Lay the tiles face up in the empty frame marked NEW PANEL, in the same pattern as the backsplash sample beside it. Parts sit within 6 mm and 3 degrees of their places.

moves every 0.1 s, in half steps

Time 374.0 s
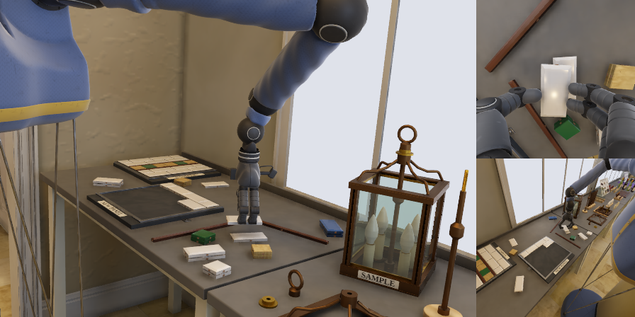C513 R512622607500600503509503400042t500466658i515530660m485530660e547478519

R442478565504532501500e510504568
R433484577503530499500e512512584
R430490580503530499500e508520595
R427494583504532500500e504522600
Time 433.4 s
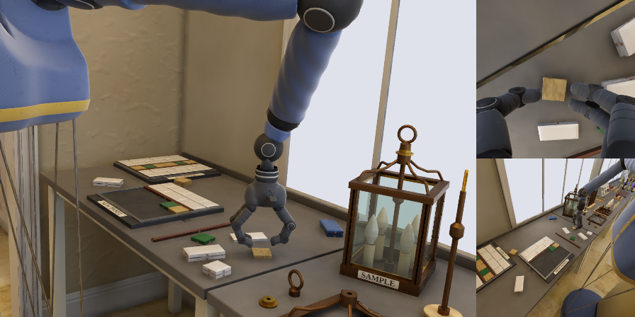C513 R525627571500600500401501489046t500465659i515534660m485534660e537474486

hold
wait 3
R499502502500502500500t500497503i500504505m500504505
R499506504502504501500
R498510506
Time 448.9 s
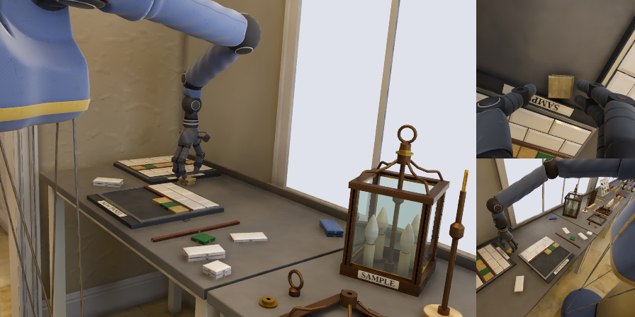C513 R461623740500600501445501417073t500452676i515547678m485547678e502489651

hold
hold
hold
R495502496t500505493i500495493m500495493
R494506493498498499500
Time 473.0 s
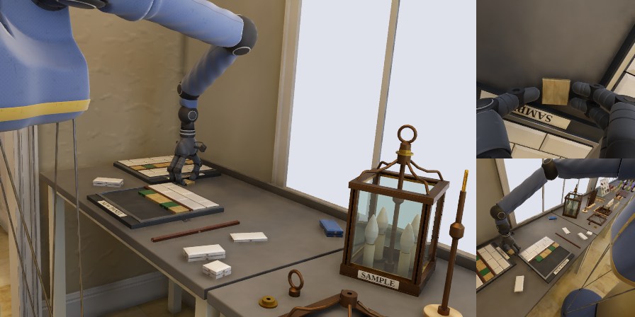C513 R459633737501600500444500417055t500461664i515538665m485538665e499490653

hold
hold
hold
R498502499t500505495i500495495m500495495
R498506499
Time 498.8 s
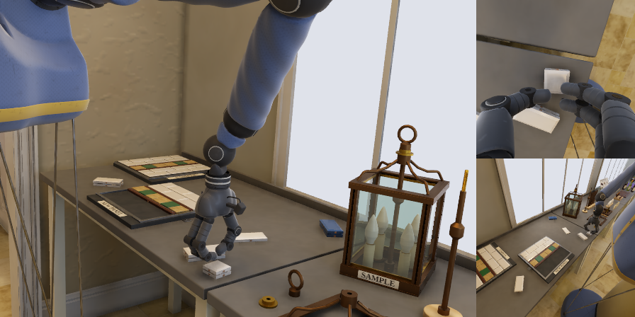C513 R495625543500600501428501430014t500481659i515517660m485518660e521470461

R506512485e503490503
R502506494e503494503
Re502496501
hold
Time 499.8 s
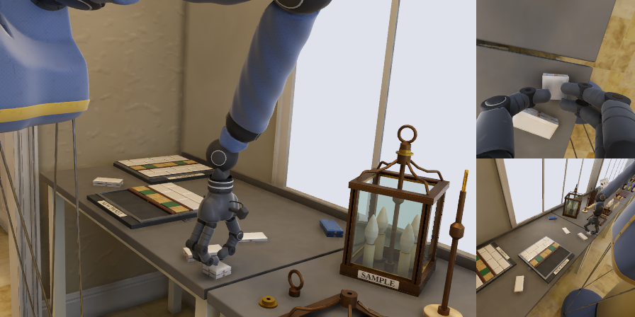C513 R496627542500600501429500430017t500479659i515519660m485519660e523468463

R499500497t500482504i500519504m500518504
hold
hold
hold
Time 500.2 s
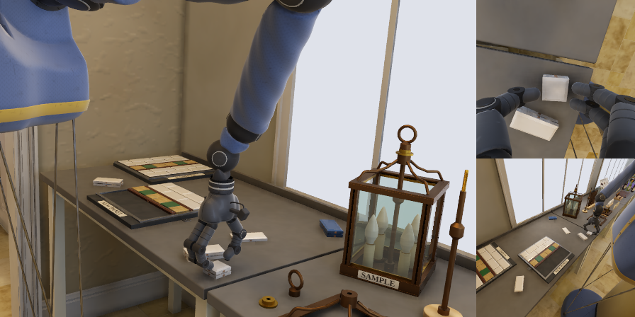C513 R496627541500600501429500430052t500462663i515537664m485536664e523468463

Rt500500499
hold
Rt500499500
Rt500499501
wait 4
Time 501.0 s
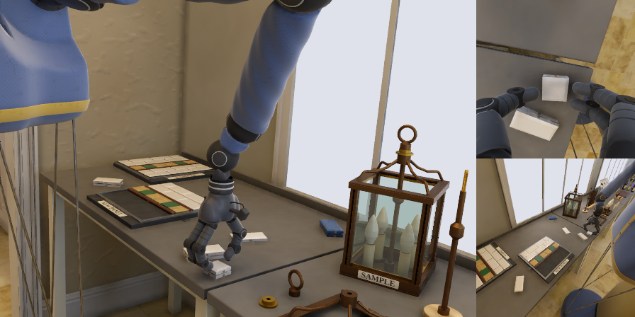C513 R496627541500600501429500430054t500461663i515537664m485537664e523468463

R498502499
R501506498
R501508498
R498506499
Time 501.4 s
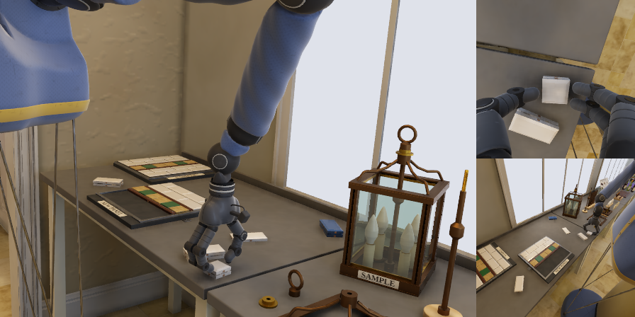C513 R497629541500600501429500430054t500461663i515537664m485537664e523468464

R498504499498500499500
R498502499
hold
hold
hold
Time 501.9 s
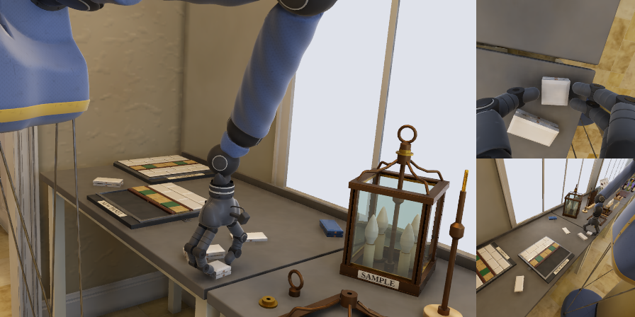C513 R497630541500600500429500430054t500461663i515537664m485537664e524469465

R498502499t500506495i500495496m500495496
R498506499
Ri500495497
R497500501t500501499i500496499m500497499
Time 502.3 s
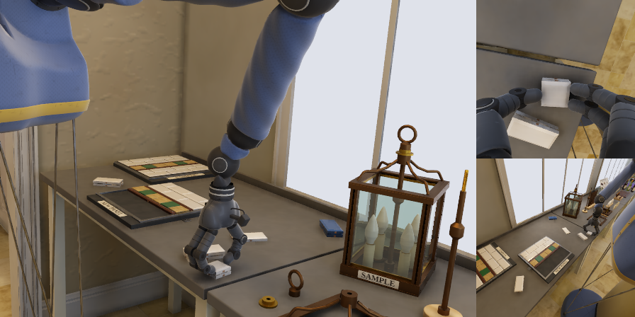C513 R497631541500600500429500430044t500466658i515533660m485532660e525469466

Rt500495504i500495500m500495500
Rt500497503i500499500m500499500
Rt500501501i500499499m500499499
Rt500504499
Rt500505496i500498499m500498499
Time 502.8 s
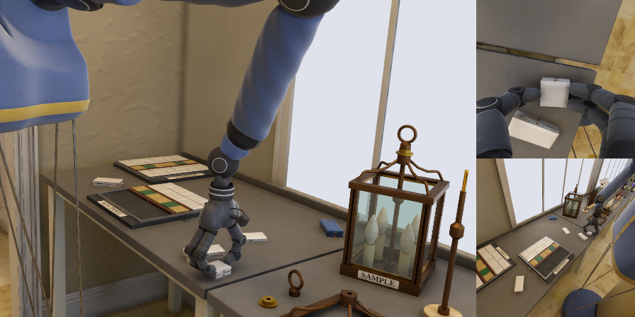C513 R497631541500600500429500430044t500464661i515531660m485531660e525469466

R496496499i500498500m500498500
R496494499
Rt500504499i500497500m500497500
Rt500504499i500496500m500496500
R497496501i500495499m500495499
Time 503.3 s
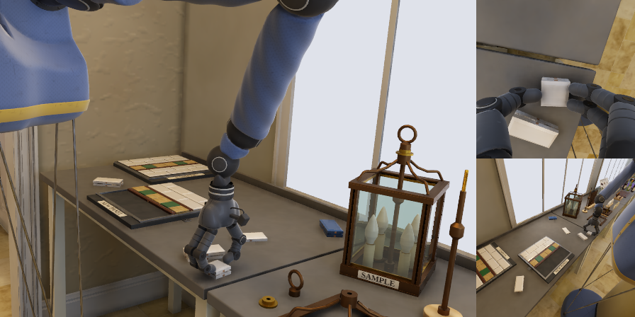C513 R497630541500600500429500430042t500466658i515530661m485530661e525469466

Rt500505498
R498494499t500506498i500494498m500494498
R498490499
R497484501t500508497
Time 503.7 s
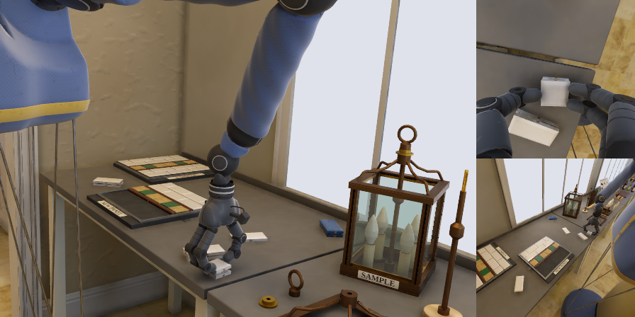C513 R497629541500600500429500430042t500466659i515530661m485530661e524468465

R494478504
R492472510503502499500t500509497i500493498m500493498
R484466524
R475466535501502496500
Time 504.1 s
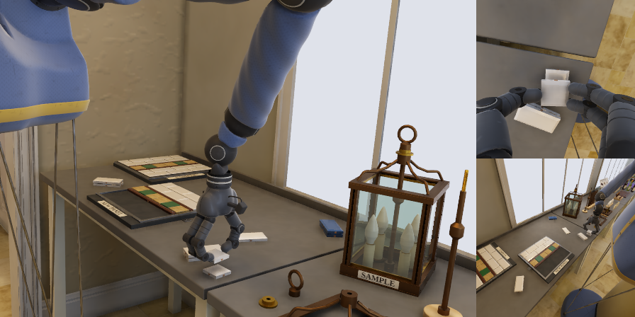C513 R495623545501600501428502431042t500466659i515530661m485530661e523467463

R468472554501502496500
R460480570503504497500
R453486582
R451490588501502496500
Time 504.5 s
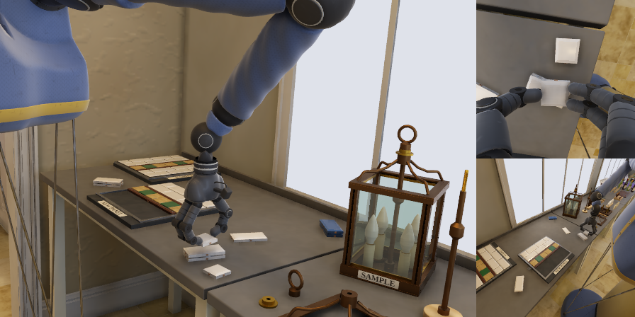C513 R486620561503600503426505432042t500466659i515530661m485530661e531473476

R448494589501502496500
R446498588503504497500
R449498587e541544630
R450496584501502498500e536544634
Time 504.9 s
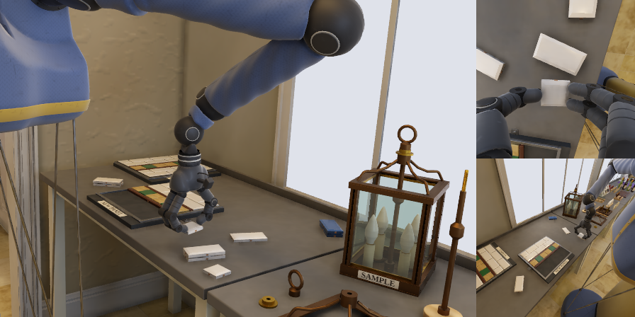C513 R475620580505600505425507434042t500466659i515530661m485530661e543484505

R452496584501502496500
R449498585501504496500
R449498585501504496500
R452496584501502496500
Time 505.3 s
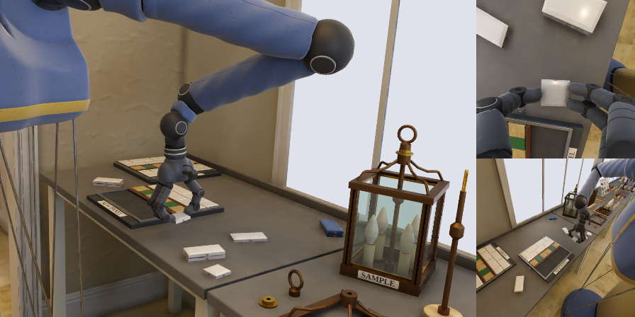C513 R465620599507600506424510436042t500466659i515530661m485530661e547495539

R451496586503502497500e491524645
R449498587503502497500
R447500587501502496500
R450504584501504496500
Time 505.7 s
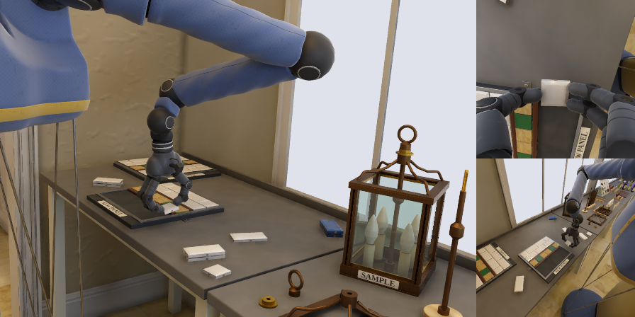C513 R454620618509599508423512438042t500466659i515530661m485530661e544501573

R456512575501504496500e469508619
R463518563504502495500e471492607
R472518543503502497500e476486577
R482516525501502498500e484490547
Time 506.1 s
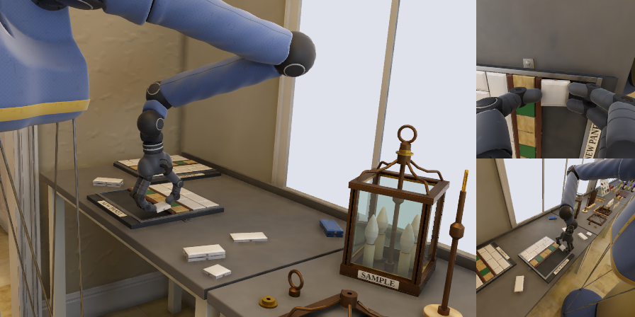C513 R448624631512599509421515440042t500466659i515530661m485530661e536501598

R489510511e495494519
hold
hold
hold
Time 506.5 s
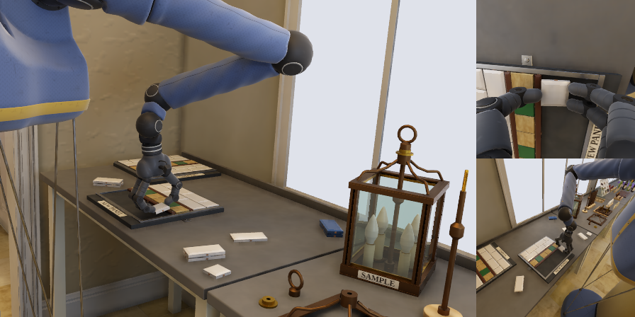C513 R447626632512599509421515440042t500466659i515530661m485530661e535500602

hold
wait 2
R498500499
R500502500499500502500
R500504500499500504500
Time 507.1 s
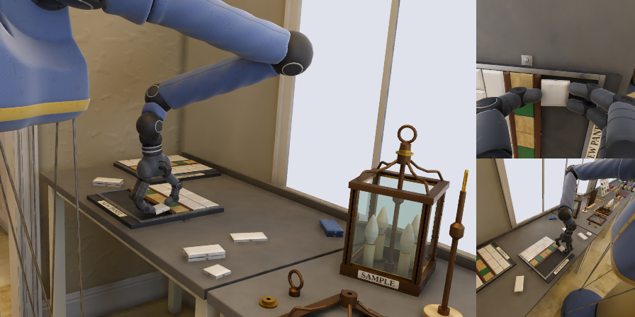C513 R447626632511599509421515440042t500466659i515530661m485530661e535501601

R500508500
R497510501499500502500
R497508501
R498504499
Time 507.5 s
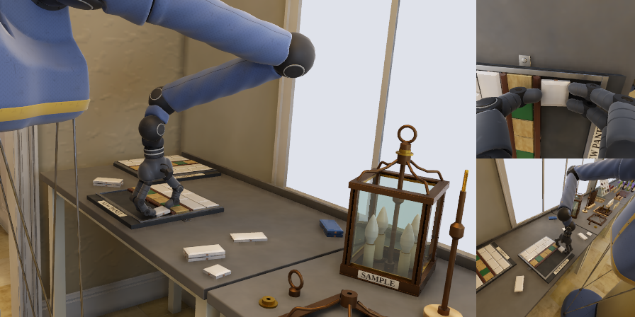C513 R448628632510599508421513440042t500466659i515530661m485530661e536502598

R496502499
R497500497
R500498496
hold
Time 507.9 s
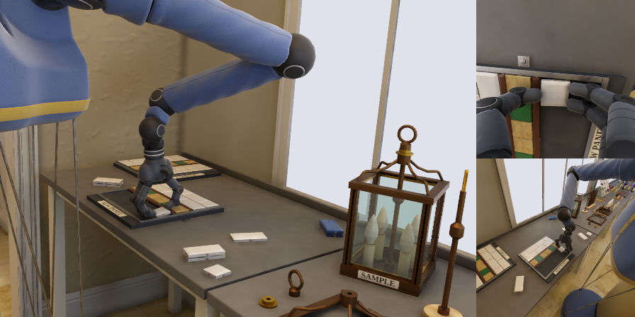C513 R448629631510599508421513440042t500466659i515530661m485530661e536502597

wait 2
Rt500505498i500496498m500496498
Rt500500499i500499500m500499500
Rt500498500i500502500m500502500
Rt500497500i500503500m500503500
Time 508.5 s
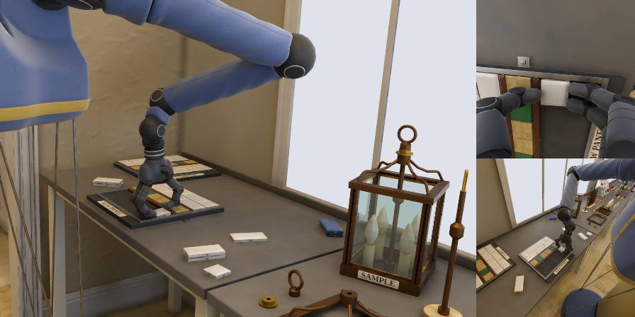C513 R448629631510599508421513440043t500465659i515531661m485530661e536502597

Rt500496500i500505500m500505500
Rt500499500
R499498502i500502499m500502499
R503498503t500502500i500500499
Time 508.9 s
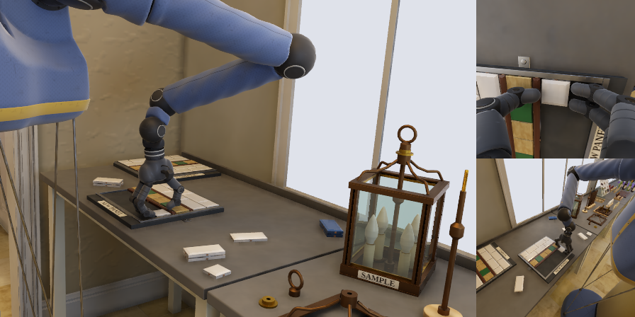C513 R448629632510599508421513440049t500463659i515534661m485534661e536502597

R504496506
R502496505
R501498503
hold
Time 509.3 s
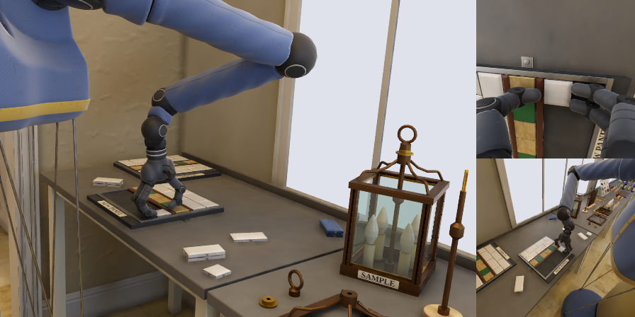C513 R449629633510599508421513440048t500464659i515535660m485535660e537502596

R496492499
R496484499m500499500
R497480497500498500500
R498478493498492499500
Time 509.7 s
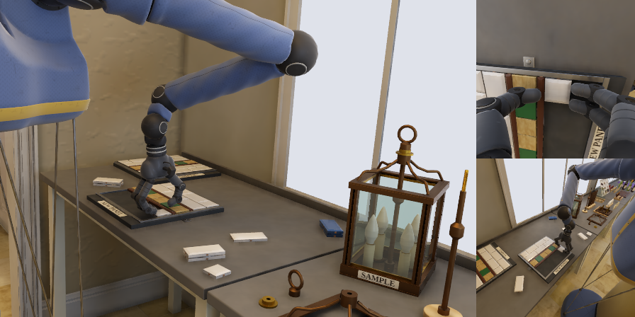C513 R449626632509599508422513439047t500464659i515534660m485534660e537500596

R506476485498482499500
R512474475497472501500e526472450
R520476460497468503500e534470423
R527482448497466503500e536478398
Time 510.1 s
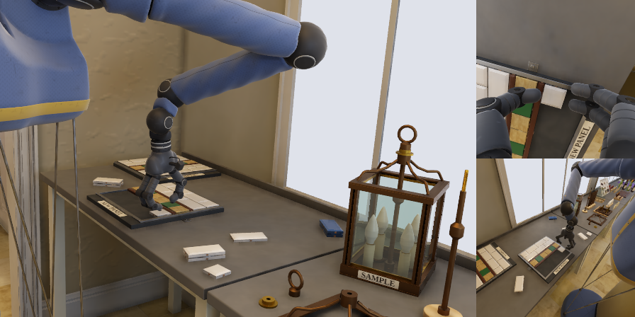C513 R453621625507599508436511423047t500464659i515534660m485534660e541495588

R534488436497464501500e537480379
R538492429497464501500e534478365
R540494425497466501500e528476356
R539496427497466501500e520476355
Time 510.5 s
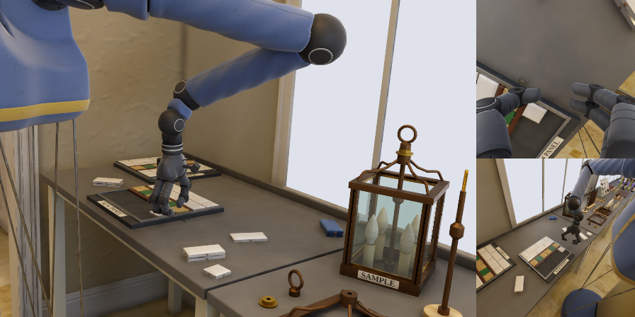C513 R462620610504600508459509409047t500464659i515534660m485534660e548491562

R537498427497464501500e510478354
R537498427497464503500e502474353
R539498427497466501500
R539498427496466500500
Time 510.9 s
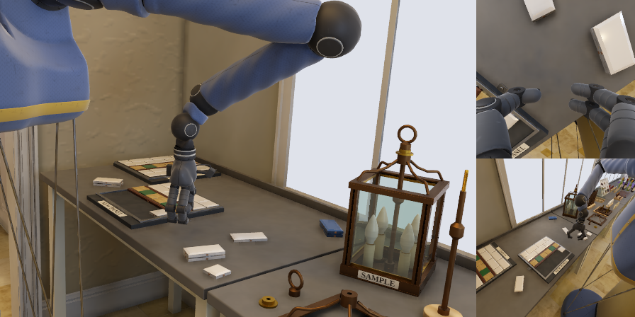C513 R471620594501600506484506401047t500464659i515534660m485534660e549486533

R539498427496466500500
R539498427497464501500e470480357
R537500427498464499500e465480364
R537504427496466499500
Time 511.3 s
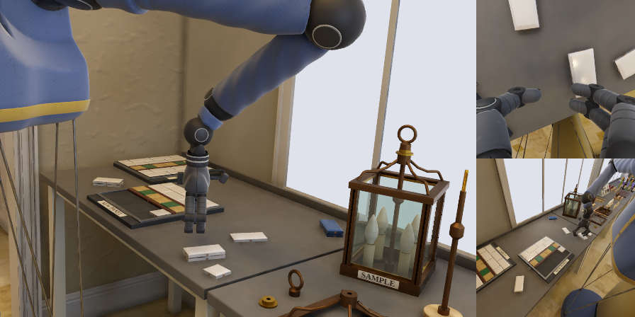C513 R480621577500600503511503401047t500464659i515534660m485534660e543481505

R536510437496466499500
R529518447496464499500
R522522461496470499500
R512520475498480499500
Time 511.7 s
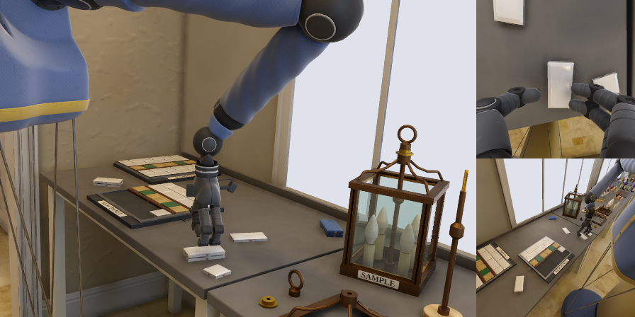C513 R486625567500600500534500406047t500464659i515534660m485534660e539478491

R505512487500488500500
R500504496
hold
hold
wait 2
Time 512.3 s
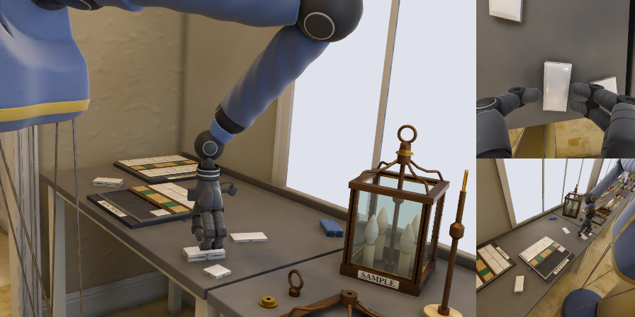C513 R487627566500600501537501407047t500464659i515534660m485534660e538478490

R498498499
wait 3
R498504499t500497504i500503504m500504504
R501510498
R501510498499502497500
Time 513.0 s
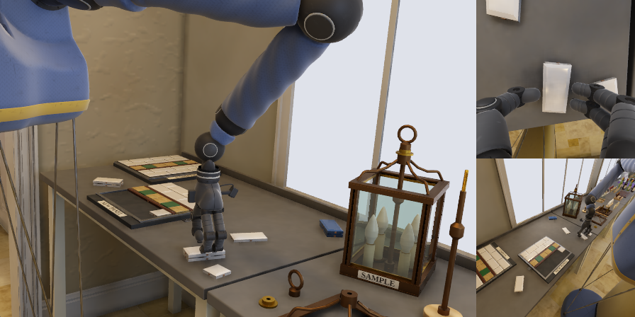C513 R487628565500600501537501407052t500462662i515537663m485537663e538479490

R498508499
R497506501500500500500
R498502499
hold
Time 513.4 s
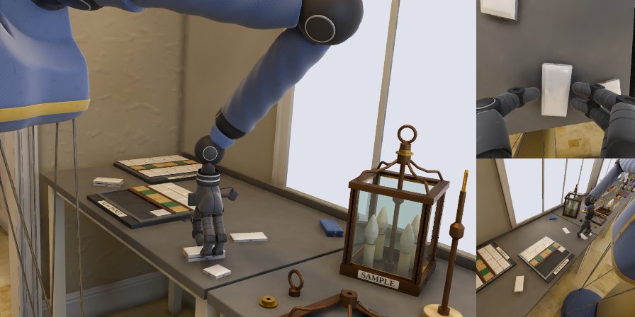C513 R487630565500600500537500407054t500462663i515537664m485538664e539479492

hold
hold
R497502501t500505496i500495496m500494496
R496506499
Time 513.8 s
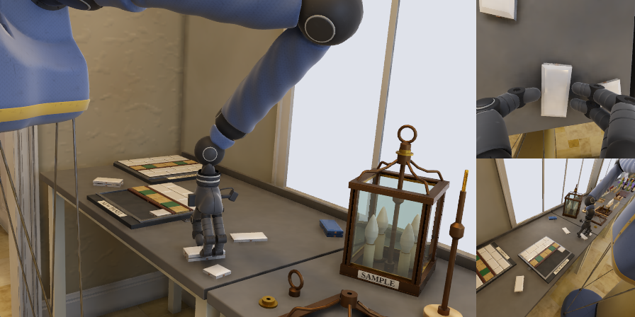C513 R487630565500600500537500407048t500464661i515535662m485535662e539480492

R496504499i500495497m500495497
Rt500500499i500496499m500497499
Rt500496503i500495500m500499500
Rt500498503i500499499m500498499
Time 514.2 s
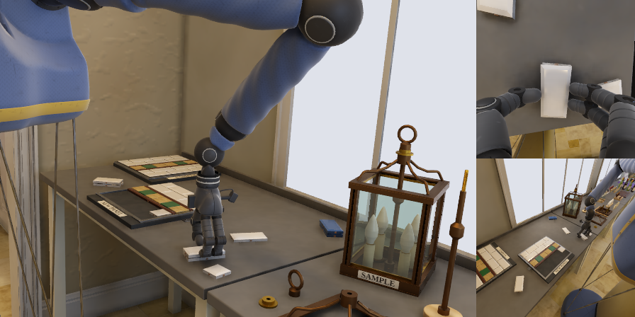C513 R487631565500600500537500407045t500464660i515530660m485532660e539480492

Rt500501501i500499499m500498499
Rt500503499i500500499m500498499
Rt500503497i500498499m500497499
R498496499
hold
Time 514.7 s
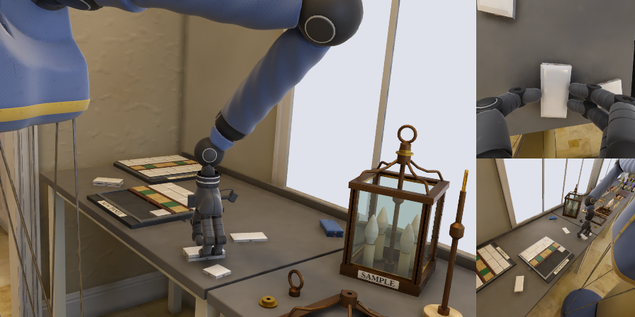C513 R487631565500600500537500407042t500465659i515530659m485530659e539480492

Ri500498500
R497496501t500502500i500497500m500497500
R497494501
Rt500503499i500497499m500497499
R496494499t500505498i500496499m500496499
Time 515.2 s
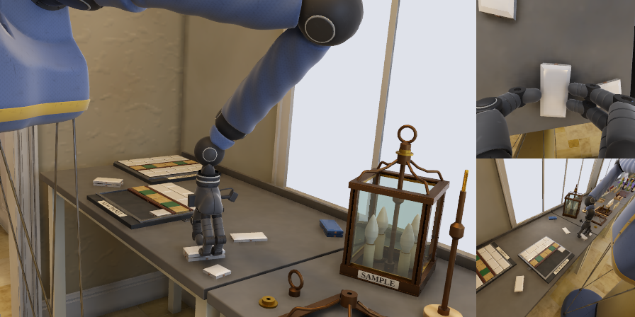C513 R487630565500600500537500407042t500465660i515529660m485529660e539480492

R496490499
R497484501t500506497m500496498
R496476505500506500500i500495498m500495498
R491470512500512500500t500507497i500494498
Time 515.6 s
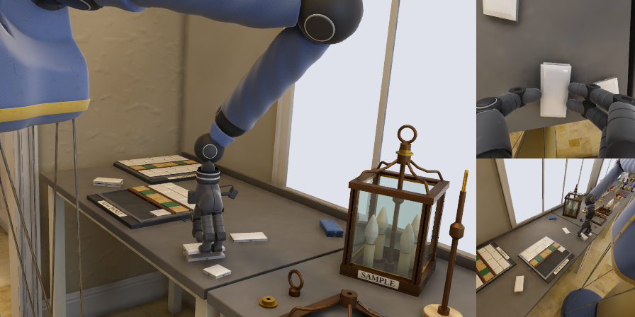C513 R487628565500600500535500406042t500465659i515529660m485529660e538479491

R482466523502522501500
R473466537504530500500
R461472556504534500500
R453480572504536501500e528520588
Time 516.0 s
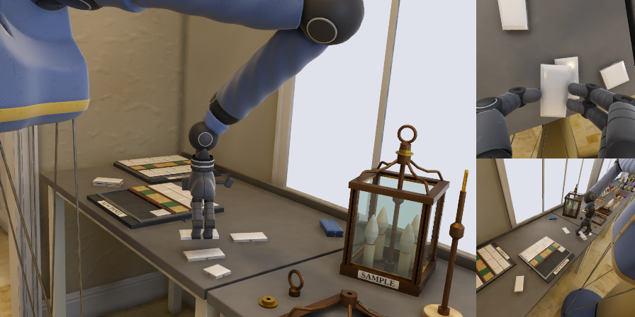C513 R482621574500600503515503401042t500465659i515529660m485529660e541480497

R446486584504536501500
R444490588503534499500
R440494588503534499500
R439496590504534500500
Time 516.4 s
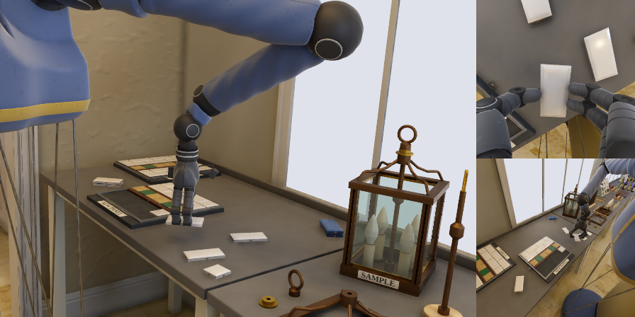C513 R470620593501600506489506401042t500465659i515529660m485529660e547488526

R440496588504534500500
R441496584504534500500
R442496587505534498500t500506498i500494497m500494497
R442498587503534497500
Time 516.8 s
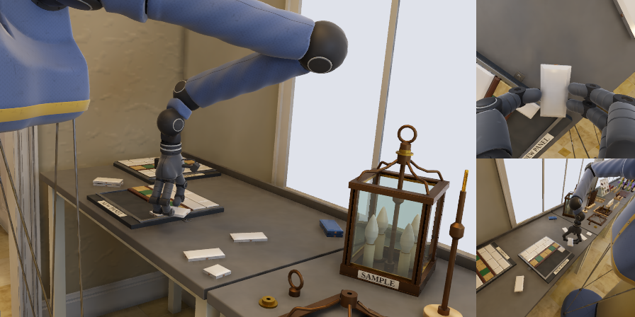C513 R458620612503600509464509407042t500465659i515529660m485529660e547496559

R443498585503534497500
R443496585503534497500e462518642
R443500585503534497500e454514639
R443504585503534497500e446514632
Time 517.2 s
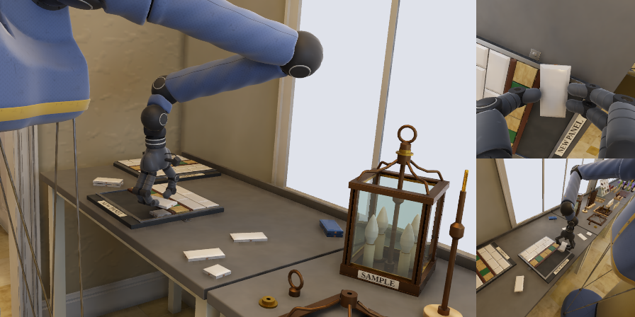C513 R446620631507599510442512420042t500465660i515529659m485529659e538501593

R449510577504534495500e446500627
R456514562504534495500e445476624
R468516543503528497500e456476590
R481514527503518499500e472494543
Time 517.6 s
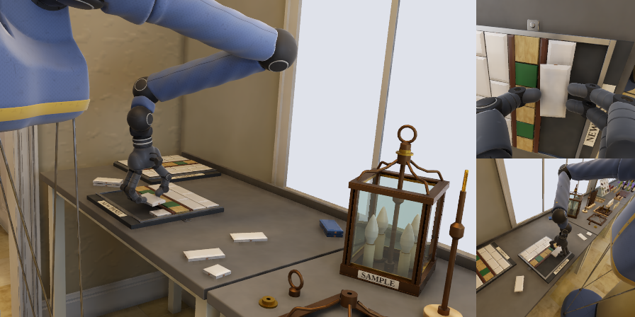C513 R437624645512599510424515437042t500465660i515529659m485529659e526499620

R490508513503510499500
R495502502500504500500
hold
R497498501
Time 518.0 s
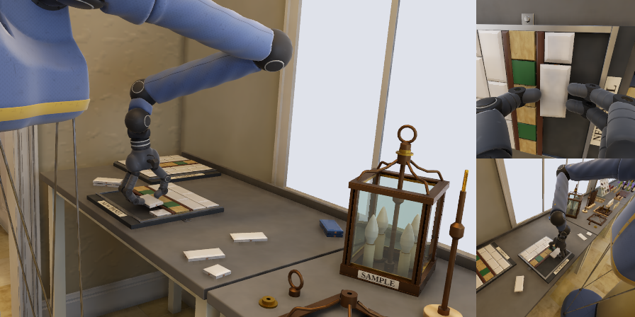C513 R436625647512599510421516440042t500465660i515529659m485529659e524500623

hold
hold
hold
R497498497503500499500
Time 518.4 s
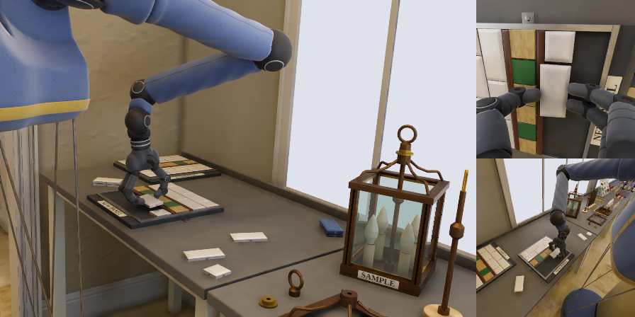C513 R436625647512599510422516440042t500465660i515529659m485529659e524500623

R495502496
R493506497503500499500
R493510497
R494510498
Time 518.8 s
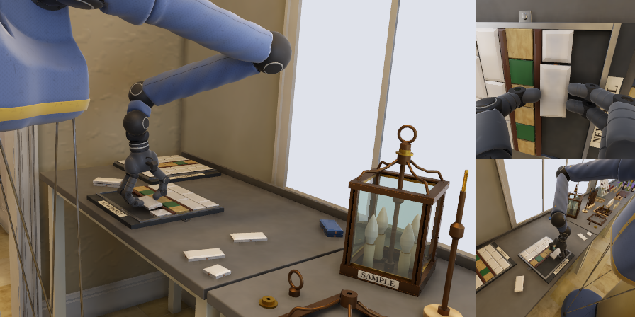C513 R435627647513599511422517440042t500465660i515529659m485529659e523502623

R496510499
R498508499
R498504499
R499500497
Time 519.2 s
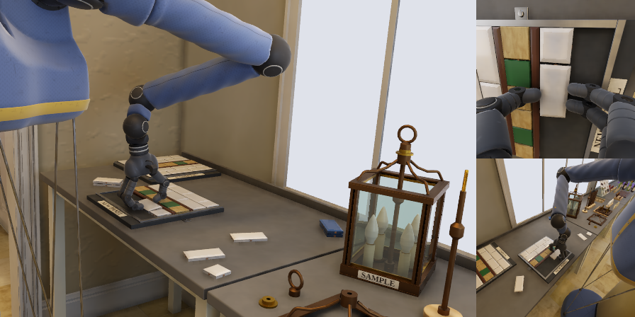C513 R435629647513599511422517440042t500464660i515528659m485529659e523503622

R500498496
hold
hold
hold
Rt500503499i500497499m500497499
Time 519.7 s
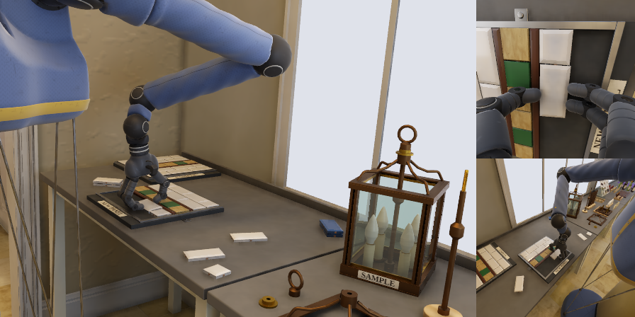C513 R436629646513599511422517440042t500464660i515528659m485528659e523503622

Rt500499500i500499500m500499500
R499498502t500499502i500502500m500502500
R504498506t500499501i500502500m500502500
R506496507t500501500i500504500m500504500
